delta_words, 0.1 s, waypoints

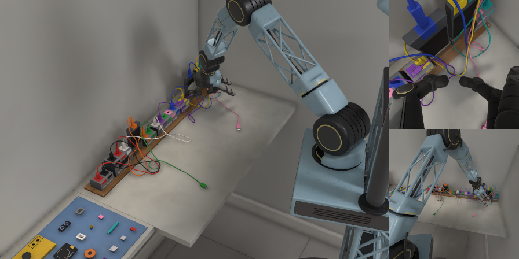R 21 1383 2053, -11 91 40, 97 1 25, 22, tips 0 -24 158, 30 123 159, 0 21 160, -30 125 157. Base. Camera 2290, -1 61 79, 100 2 0

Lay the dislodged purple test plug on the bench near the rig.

R left 1 down 10 away 4 tipaway 0 open 1t500500500i500503498m500499500r500500499 B500500500
